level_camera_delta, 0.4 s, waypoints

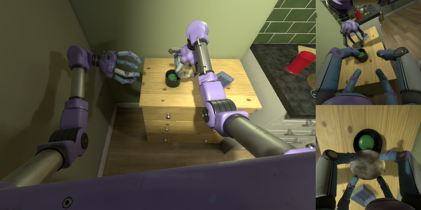R 171 610 687, -5 99 15, 70 -7 71, 94, tips 0 -57 177, 57 1 178, -3 57 178, -60 -1 178. L -119 517 572, 92 39 7, 21 -32 -93, 76, tips 0 48 179, 48 0 179, 0 -48 179, -48 0 179. Camera 737, 0 83 56, 100 0 0

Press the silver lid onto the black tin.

R446508503494499505486t500529490i456499482m503456482r547502482 L500500500500500500501i500500500m501499500r500500500
